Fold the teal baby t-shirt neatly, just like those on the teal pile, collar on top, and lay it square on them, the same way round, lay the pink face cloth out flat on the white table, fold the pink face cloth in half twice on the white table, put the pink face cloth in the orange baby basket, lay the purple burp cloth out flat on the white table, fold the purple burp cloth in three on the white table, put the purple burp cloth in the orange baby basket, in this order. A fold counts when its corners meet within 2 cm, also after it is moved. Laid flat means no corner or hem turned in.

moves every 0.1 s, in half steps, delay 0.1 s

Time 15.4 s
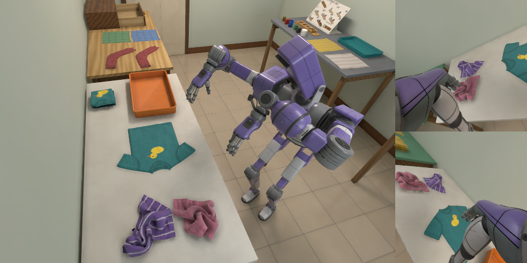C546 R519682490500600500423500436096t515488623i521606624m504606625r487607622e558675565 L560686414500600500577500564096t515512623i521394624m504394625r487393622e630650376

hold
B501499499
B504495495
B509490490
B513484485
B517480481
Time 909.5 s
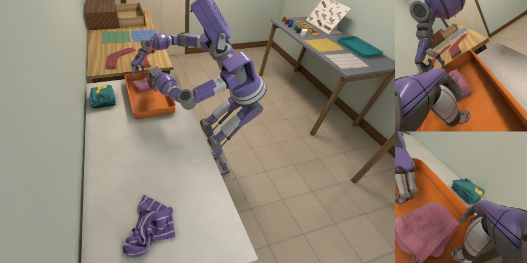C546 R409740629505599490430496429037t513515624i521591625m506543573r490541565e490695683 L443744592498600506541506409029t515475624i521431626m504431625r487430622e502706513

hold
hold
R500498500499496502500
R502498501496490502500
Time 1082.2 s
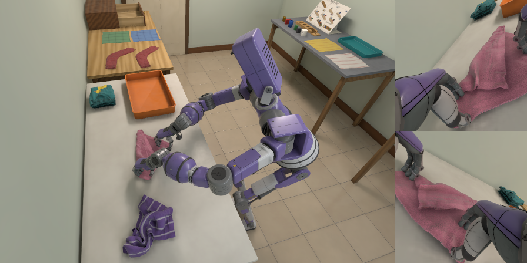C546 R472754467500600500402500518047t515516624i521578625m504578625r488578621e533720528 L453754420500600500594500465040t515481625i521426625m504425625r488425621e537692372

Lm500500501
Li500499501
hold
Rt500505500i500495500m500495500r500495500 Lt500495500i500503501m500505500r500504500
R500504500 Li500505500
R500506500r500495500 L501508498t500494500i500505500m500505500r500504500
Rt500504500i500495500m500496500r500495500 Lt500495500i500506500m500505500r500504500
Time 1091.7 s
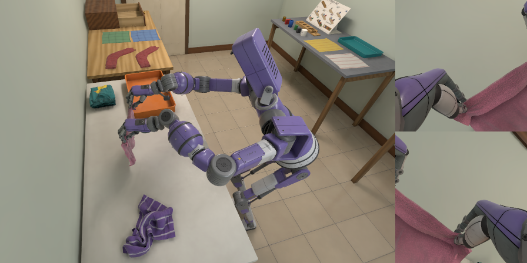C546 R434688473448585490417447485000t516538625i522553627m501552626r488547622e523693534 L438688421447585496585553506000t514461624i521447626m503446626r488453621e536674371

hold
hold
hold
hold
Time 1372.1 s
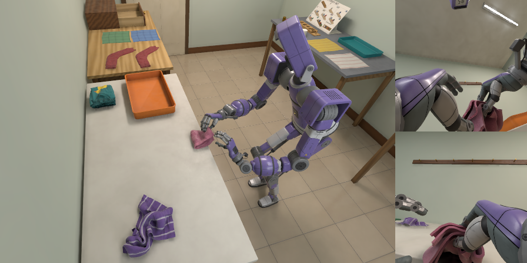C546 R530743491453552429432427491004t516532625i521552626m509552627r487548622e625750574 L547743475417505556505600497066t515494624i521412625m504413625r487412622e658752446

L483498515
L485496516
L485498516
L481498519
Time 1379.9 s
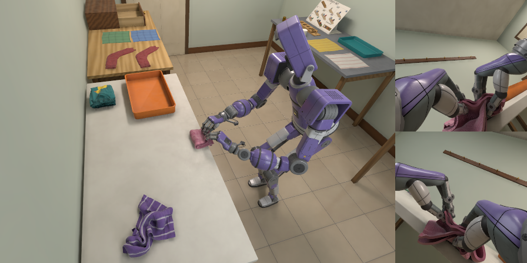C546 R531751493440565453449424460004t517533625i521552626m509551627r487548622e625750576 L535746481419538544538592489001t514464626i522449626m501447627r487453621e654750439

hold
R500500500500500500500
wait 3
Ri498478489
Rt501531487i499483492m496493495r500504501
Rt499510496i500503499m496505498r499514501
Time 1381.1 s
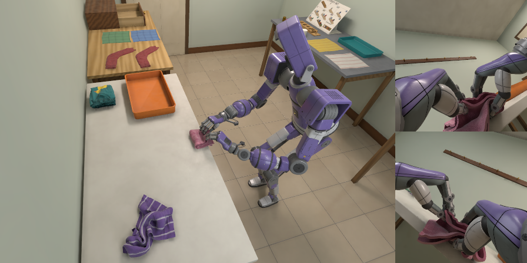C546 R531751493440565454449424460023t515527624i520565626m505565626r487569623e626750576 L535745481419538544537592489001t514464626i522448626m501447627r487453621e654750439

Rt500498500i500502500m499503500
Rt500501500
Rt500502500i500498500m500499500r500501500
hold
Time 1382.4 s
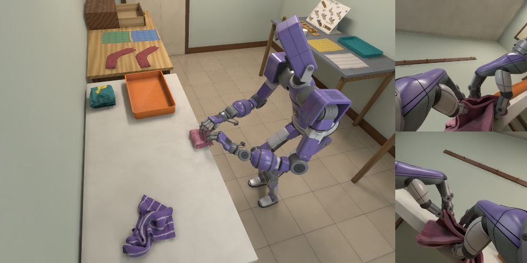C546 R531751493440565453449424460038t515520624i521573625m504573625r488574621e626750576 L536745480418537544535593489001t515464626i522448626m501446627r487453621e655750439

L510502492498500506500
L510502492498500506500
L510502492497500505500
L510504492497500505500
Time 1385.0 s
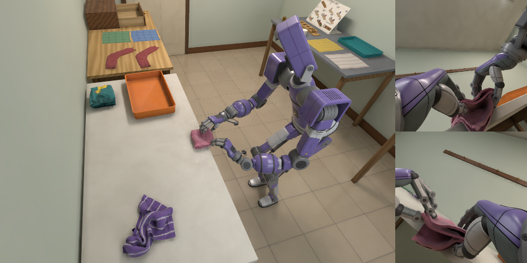C546 R531751493440565453449424460038t515520624i521573625m504573625r488574621e626750576 L543752476412521542519598491001t515463626i522448626m501446627r487452621e660753449

L498506499501502503500t500509499i499487500m502490499r500488500
L500506500501502503500t500510499i499486499m501491499r501493499
L500506500502500504500t499509500i499492499r500494499
L500506500t500503500i500499499m500499499
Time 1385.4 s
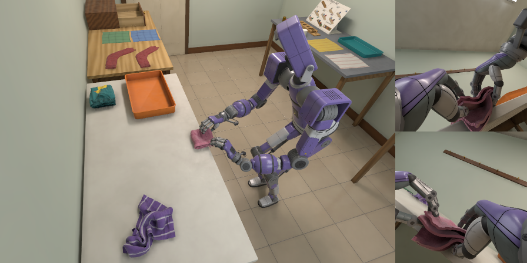C546 R531751493440565453449424460038t515520624i521573625m504573625r488574621e626750576 L542753475412519543517598492017t515469624i521436626m504436626r487439622e659753450

Li500502500m500501500
L500502500
hold
Lt500499500
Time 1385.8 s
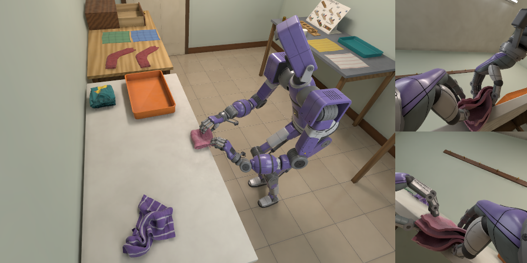C546 R531751493440565453449424460038t515520624i521573625m504573625r488574621e626750576 L542754475411518543516598492021t515472624i521435625m504435625r487434621e658753451

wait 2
L504502498
L509504494
L515504491
L521504490
L526504486
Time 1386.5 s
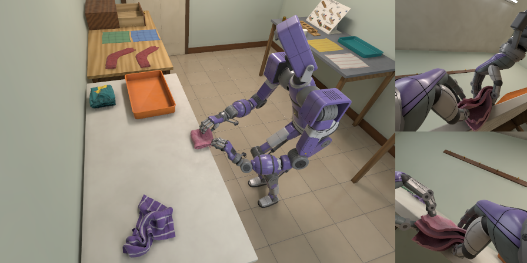C546 R531751493440565453449424460038t515520624i521573625m504573625r488574621e626750576 L544754474411518543516598492021t515471624i521435625m504436625r487434621e660753450

L528502482
L530500484498498499500
L530498484498498496500
L531496485497498493500
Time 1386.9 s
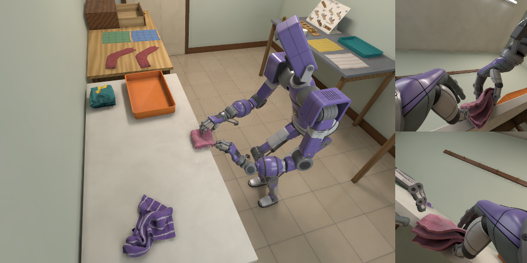C546 R531751493440565453449424460038t515520624i521573625m504573625r488574621e626750576 L550755471411518542516598492020t515471624i521435625m504436625r487434621e665753448

L530494484497498493500
L526494486497498493500
L522494488497496493500
L517494492497498493500
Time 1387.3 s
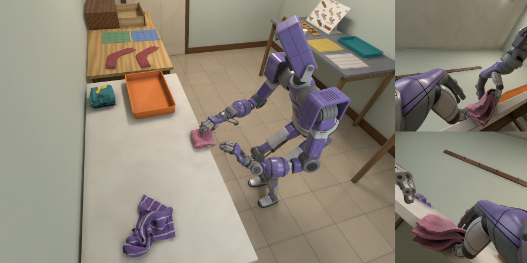C546 R531751493440565453449424460038t515520624i521573625m504573625r488574621e626750576 L556754468412523541521597490020t515471624i521435625m504436625r487434621e673752444

L513494494499498494500
hold
hold
hold
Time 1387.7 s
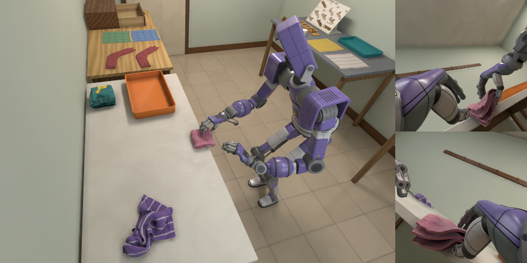C546 R531751493440565453449424460038t515520624i521573625m504573625r488574621e626750576 L559753467412527539525596489020t515471624i521435625m504436625r487434621e678751443

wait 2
R500504500499500502500t500494500i500506500m500506500r500506500
R500506500498500503500t500489500i500511500m500511500r500511500
R501508503497502505500t500487500i500512500m500512500r500512500
R504508505496502507500
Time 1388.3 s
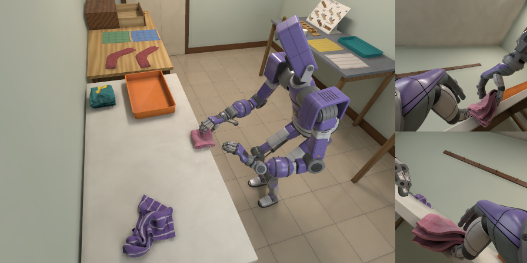C546 R531752493439564453450423461048t515516624i521578625m504579626r488579621e626750575 L559753467412527539525596490020t515471624i521435625m504436625r487434621e678751443

R506510506495502508500t500496500
R507510507493502507500
R510510507493502507500
R513510509495504508500
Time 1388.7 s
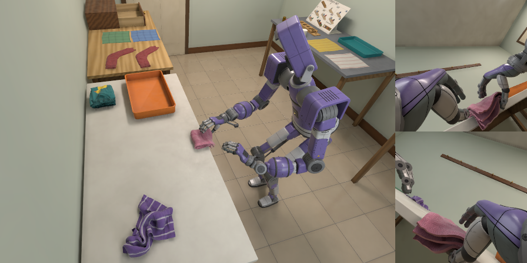C546 R532753494435559451453419465064t515507624i521586625m504586625r487587621e630751574 L559753467412527539525596490020t515471624i521435625m504436625r487434621e678751443

R517508514495504508500
R524510518495504508500
R529508519496504507500
R527504517497504505500
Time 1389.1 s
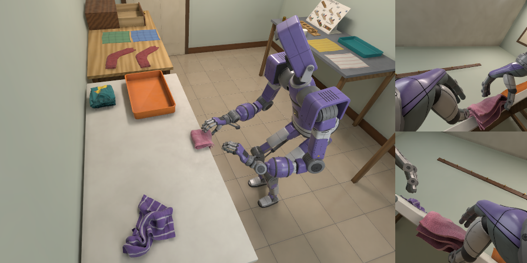C546 R535755497431553451457415469064t515507624i521586625m504586625r487587621e638752573 L559753467412527539525596490020t515471624i521435625m504436625r487434621e678751443

R526500515
R525496514
R523492512502500497500
R520490510503500495500
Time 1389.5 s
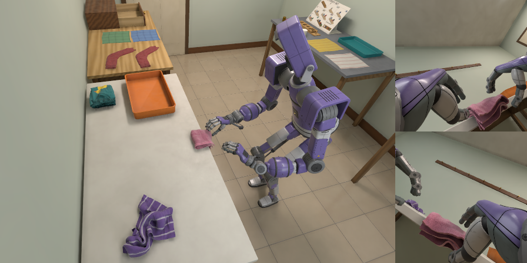C546 R541755500429550451459414471064t515507624i521586625m504586625r487587621e645751574 L559753467412527539525596490020t515471624i521435625m504436625r487434621e678751443

R515490507
R508492505501500498500
R505496503501500498500
hold
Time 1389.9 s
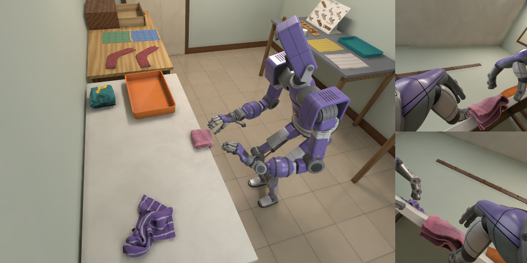C546 R544753502430553452457415470064t515507624i521586625m504586625r487587621e648750576 L559753467412527539525596490020t515471624i521435625m504436625r487434621e678751443

hold
hold
R501502498499502502500t500495500i500505500m500506500r500505500 L501496496498500499500t500496500i500504500m500505500r500504500
R506504499497502505500t500489500i500511500m500511500r500511500 L500494493497500498500
R508506498495504508500t500485500i500512501m500516500r500514500 L499490490498500496500t500496500i500505500m500505500r500504500
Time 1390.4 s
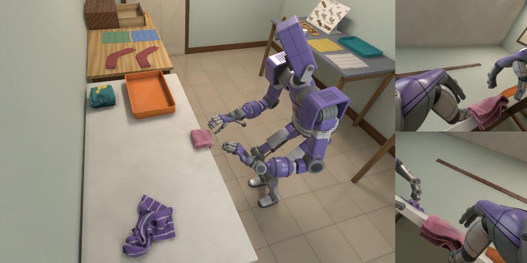C546 R544753502430553452456415470066t515506624i521587625m504587625r487588621e648750576 L559753466412528539525596489019t515470624i521436625m504436625r487435621e678751442

R509506497493506510500t500485499i500514499m500515500r500512500 L500486488499500494500t500496500i500505500m500505500r500504500
R512508493492508512500r500507500 L499484483497502493500i500505500m500505500r500504500
R512510493491508513500r500506500 L498484482495502492500t500497500i500505500m500505500r500504500
R510510492491508513500t500498500 L496482481495502492500t500496500i500505500m500505500r500505500
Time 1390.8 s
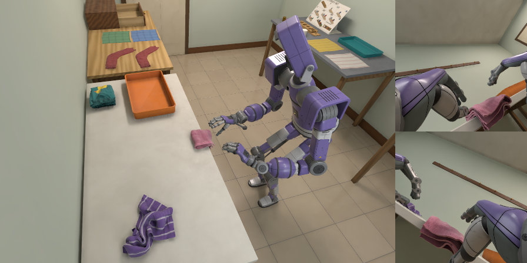C546 R546754501425546453461411476096t515490623i521604625m504605626r487603622e653751570 L559750464413532539529595487007t515465624i521442625m504443625r487441621e678749437

R508510488491508513500 L498482482495502492500i500505500m500505500r500505500
R506510487492510516500 L497484479495502492500t499496500i500505500r500505500
R506508487492510516500 L495484478497502493500t499496500r500504500
R504508486493508515500 L495484478497502493500t500496500
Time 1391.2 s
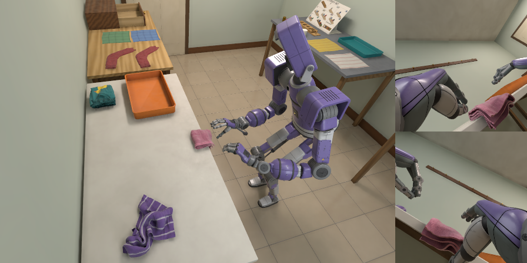C546 R548756499417534455470406484096t515487623i521605624m504606626r487607622e658752561 L558747460416538539534593484000t515461624i521448626m504449625r487447621e678745428

R504508483493508515500e492502471 L495484478495504492500t500497499i500503499m500501500
R500510481492508516500e484504477 L495484478495504492500t502487495i499509496m500504498
R497510479493508515500e478506479 L494484477497504493500t502486494i499509496
R494510477493510515500e472506477 L493486478497504493500t501492498i499505498m500502499
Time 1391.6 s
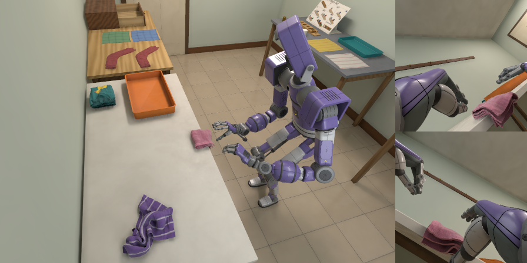C546 R548757496412522459480402491096t515488623i521605624m504606626r487607622e657752554 L557744455419543539539590480000t515459624i521450626m504450625r487449621e677741419

R492508476493510515500e468506477 L491486477497504493500t501498499i500503499m500499500
R491508477496508514500e466504475 L491488480497504493500m500499500
R491508477497506512500e468502477 L493490481497502493500i500503499m500501500
R492504483496506509500e470502483 L495492485498502496500m500501500
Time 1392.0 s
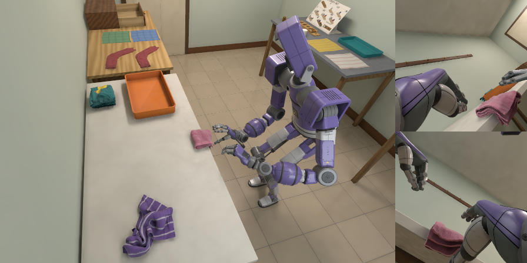C546 R547759492407511464490401496096t515488623i521605624m504606626r487607622e651753549 L556741451422548541542588478000t515459624i521449626m504450625r487449621e674735411

R493502488497504505500e478502490 L497496491498502499500
R497502493 L498496496498502499500
hold
R500502500500500500500 L500500500
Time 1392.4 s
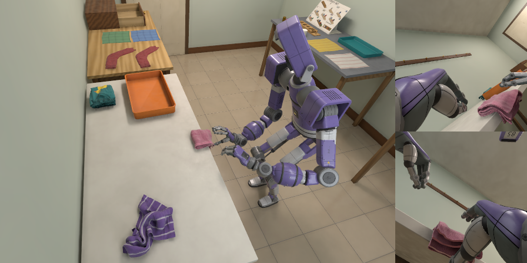C546 R545759489406505467495400499096t515488623i521605624m504606626r487607622e646753547 L555740448424550541544587476000t515459624i521449626m504451625r487449621e673732408

R500500500
hold
hold
R492500497
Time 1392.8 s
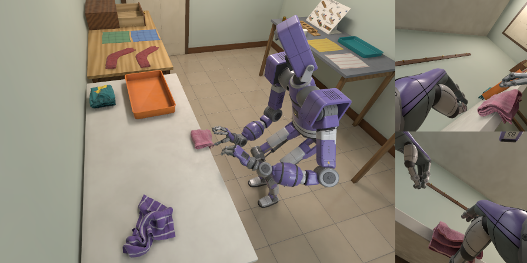C546 R545759489406505467495400499096t515488623i521605624m504606626r487607622e646753546 L555740448424550541544586475000t515459624i521449626m504451625r487449621e673732408

R483500494e477502502
R472500489e463502502
R463500483e452502500
R454500479502500501500e444500495
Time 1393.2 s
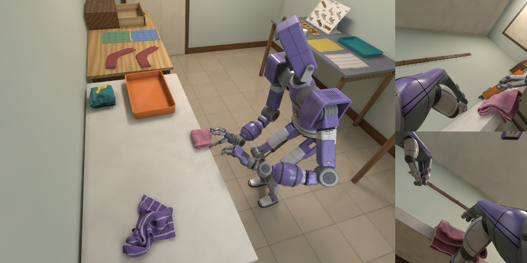C546 R541759487406505467495400499096t515488623i521605624m504606626r487607622e642754546 L555740448424550541544586475000t515459624i521449626m504451625r487449621e673732408

R450500477e439496491
R452500478e439494491
R460500481e445492493
R468500487e458492494
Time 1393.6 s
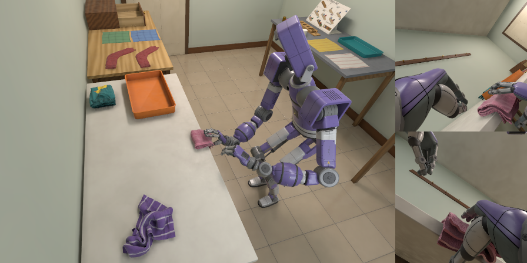C546 R531759483406505467496400498096t515488623i521605624m504606626r487607622e629753545 L555740448424550541544586475000t515459624i521449626m504451625r487449621e673732408

R478500490e472494496
R487500494
hold
hold
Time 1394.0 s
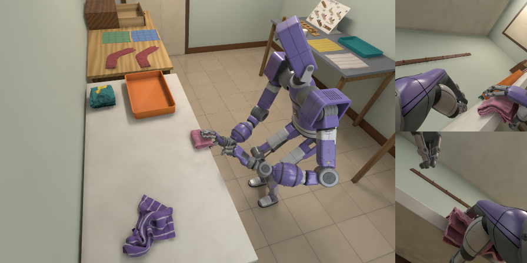C546 R527759481406505467495400498096t515488623i521605624m504606626r487607622e623752544 L555740448424550541544586476000t515459624i521449626m504451625r487449621e673732408

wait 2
R500498500
R500494500e495500511
R500492500e494500513
R499492502e498500511
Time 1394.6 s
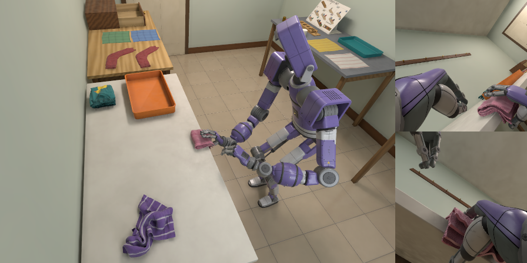C546 R527759481406505467495400498096t515488623i521605624m504606626r487607622e622752545 L555740448424550541544586475000t515459624i521449626m504451625r487449621e673732408

R502492501
R503492502
R506492502
R514492504
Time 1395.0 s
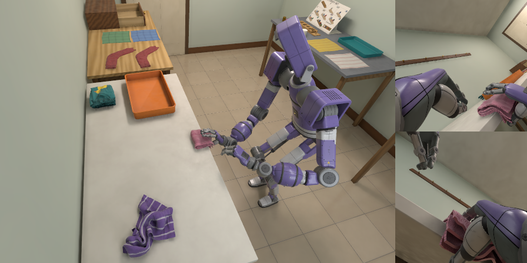C546 R528757481406505467495400498096t515488623i521605624m504606626r487607622e623752546 L555740448424550541544586475000t515459624i521449626m504451625r487449621e673732408

R520492506
R522492507
R520490506
R520490506
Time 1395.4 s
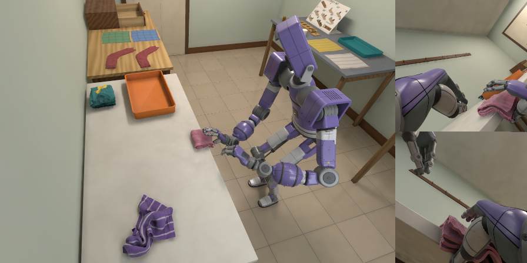C546 R531755482406505467495400498096t515488623i521605624m504606626r487607622e627753548 L555740448424550541544586475000t515459624i521449626m504451625r487449621e673732408

R518488505
R514486504
R509486504
R508490503
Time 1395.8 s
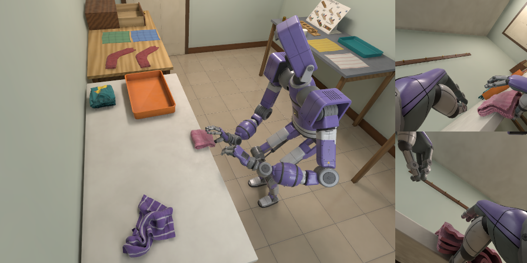C546 R535753483406505467495400498096t515488623i521605624m504606626r487607622e631754550 L555740448424550541544586475000t515459624i521449626m504451625r487449621e673732408

R506494502
hold
hold
R500498500
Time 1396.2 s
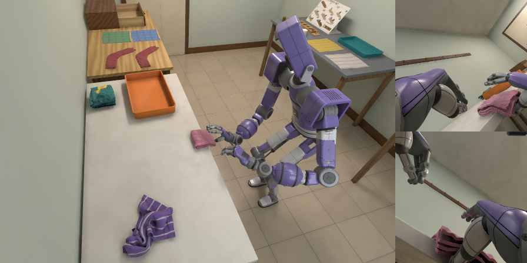C546 R536751484406505467495400498096t515488623i521605624m504606626r487607622e632754551 L555740448424550541544586475000t515459624i521449626m504451625r487449621e673732408

hold
hold
Rt500507502i500497501m500497500r500497500
R500498500499500497500t500513502i500492501m500492500r500492500
R500496500t500516501i500488501m500488500r500488500
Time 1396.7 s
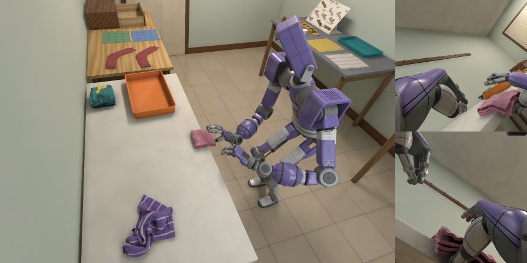C546 R536751484406505467495400498096t515489623i521605625m504606626r487606622e632754551 L555740448424550541544586475000t515459624i521449626m504451625r487449621e673732408

R501496498501500498500i500488500m500489500r500488500
R500496500501500498500t500509500i500490500m500489500r500488500
R500494500502500497500t500504500i500490500m500488500r500488500
Rt500506500i500496500m500489500r500495500
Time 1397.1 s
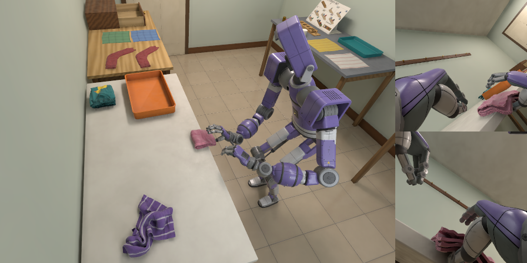C546 R536750483406507467494400498071t515505625i521590626m504592626r487591622e633754551 L555740448424550541544586475000t515459624i521449626m504451625r487449621e673732408

R498498499499500497500i500497500m500495500r500495500
R498498499499500497500i500497500m500497500r500497500
Rt500501500i500499500r500495500
R500498500501500498500t500508499i500495499m500496499r500494500
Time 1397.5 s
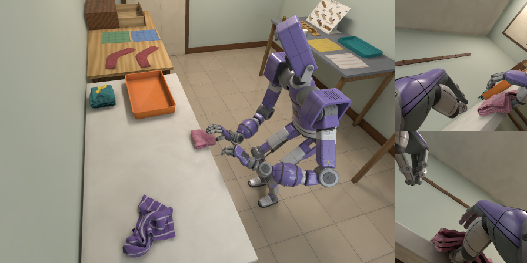C546 R536749483406509467491400497058t515510625i521584626m504582626r487583622e634754551 L555740448424550541544586475000t515459624i521449626m504451625r487449621e673732408

Rt500501500i500499500m500499500r500498500
R500500500501500498500t500509499i500495499m500497499r500495500
R500500500t500498500i500501500m500502500r500503500
hold
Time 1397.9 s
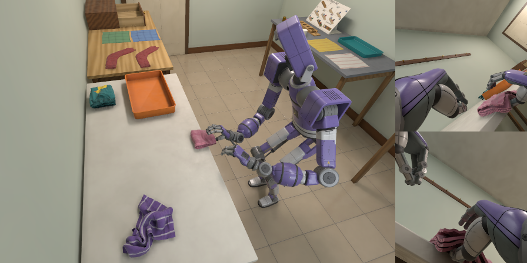C546 R536749483406510467490401497051t515514624i521580625m504580625r487579622e635754551 L555740448424550541544586475000t515459624i521449626m504451625r487449621e673732408

hold
R498502499
hold
hold
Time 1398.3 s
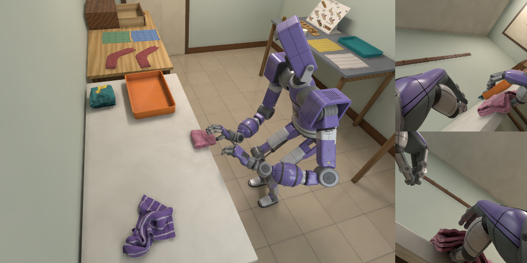C546 R536749483406510467490401497053t515513624i521581625m504582625r487582622e635754551 L555740448424550541544586475000t515459624i521449626m504451625r487449621e673732408

hold
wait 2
R497496501
R497494501
R497494501
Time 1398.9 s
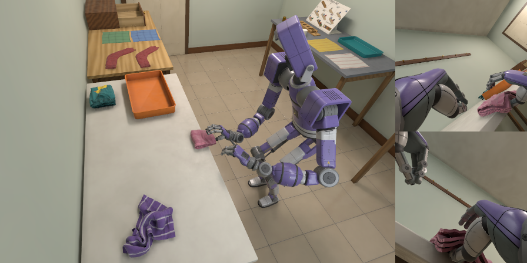C546 R535749483406510467490401497054t515513624i521581625m504582625r487582622e635754551 L555740448424550541544586475000t515459624i521449626m504451625r487449621e673732408

R498496499
R498494499
hold
hold
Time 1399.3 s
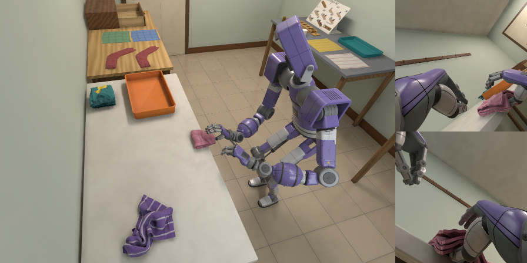C546 R535748483406510467490401497054t515513624i521581625m504582625r487582622e635754551 L555740448424550541544586475000t515459624i521449626m504451625r487449621e673732408

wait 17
Rt500506500i500495500m500495500r500495500
R500502500
Ri500495500m500495500r500495500
Rt500504500i500495500m500495500r500495500
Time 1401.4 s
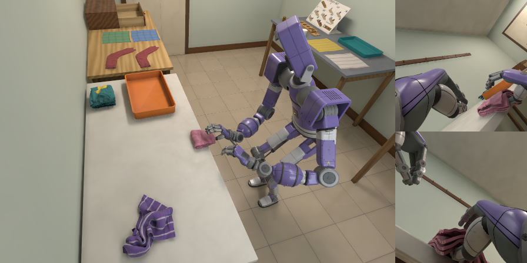C546 R535748483406510467490401497046t515516624i521578625m504578625r487578622e635754551 L555740448424550541544586475000t515459624i521449626m504451625r487449621e673732408

Rt500503500i500495500m500495500r500495500
Rt500503500i500495500m500495500r500495500
Rt500503500i500495500m500495500r500495500
Rt500504500i500495500m500495500r500495500
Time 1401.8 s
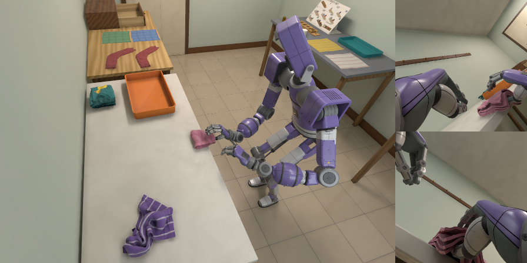C546 R535748483406510467490401497037t515520624i521572625m504572625r488572622e635754551 L555740448424550541544586475000t515459624i521449626m504451625r487449621e673732408

Rt500504500i500495500m500495500r500495500
Rt500504500i500495500m500495500r500495500
Rt500504500i500495500m500495500r500495500
Rt500504500i500495500m500495500r500495500
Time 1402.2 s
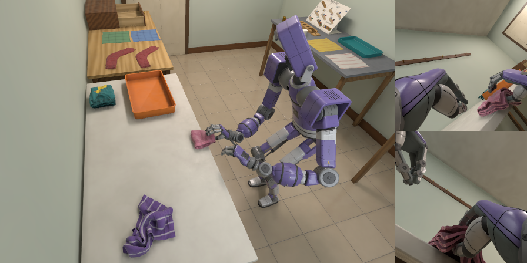C546 R535748483406510467490401497027t515524624i521566625m504566625r488566622e635754551 L555740448424550541544586475000t515459624i521449626m504451625r487449621e673732408

Rt500505500i500495500m500495500r500495500
Rt500505500i500495500m500495500r500495500
Rt500505500i500495500m500495500r500495500
Rt500505500i500495500m500495500r500495500
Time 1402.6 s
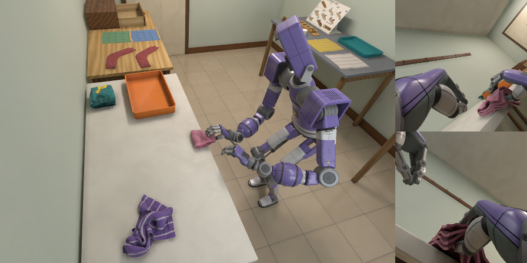C546 R535748483406510467490401497016t515528624i521560625m504560625r488560622e635754551 L555740448424550541544586475000t515459624i521449626m504451625r487449621e673732408

Rt500506500i500494500m500495500r500495500
Rt500507500i500494500m500495500r500494500
Rt500508499i500493499m500494499r500494500
Rt500504499i500491498m500493499r500494500
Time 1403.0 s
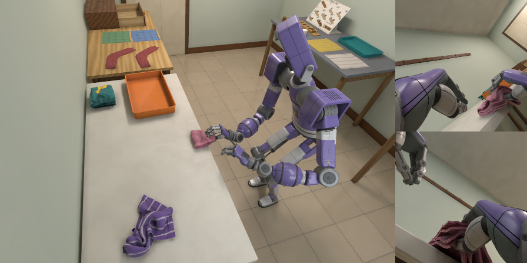C546 R535748483406510467490401497010t515530625i521556627m504555626r487554622e635754551 L555740448424550541544586475000t515459624i521449626m504451625r487449621e673732408

Rm500493499r500495500
Ri499496499m500493499
Rt502521494i498490496m501496497
Rt503534488i497484493m501493495
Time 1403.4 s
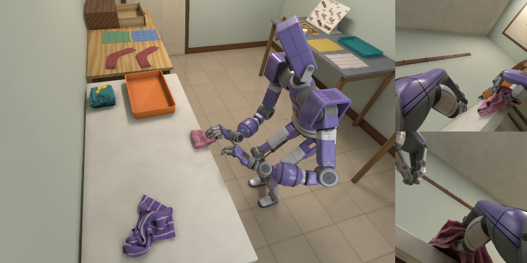C546 R535748483406510467490401497009t515528626i522552626m504551627r487547622e635754551 L555740448424550541544586475000t515459624i521449626m504451625r487449621e673732408

Rt505543481i497478489m501490493
hold
hold
R500502500t505539482
